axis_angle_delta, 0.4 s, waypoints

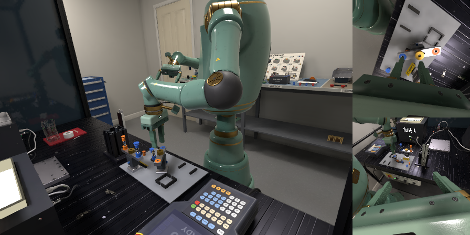R 321 -109 296, 23 82 -53, 97 -19 13, 110. L 292 317 124, -1 0 -100, 38 93 0, 38. Base. Camera 109 954 450, 15 -93 -33, -99 -13 -8

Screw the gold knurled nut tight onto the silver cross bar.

right position: 0.0 0.0 0.0
left position: -1.0 2.3 0.0; rotation: 0.07 0.79 -0.61 0.1
base: 0.0 0.0 0.0
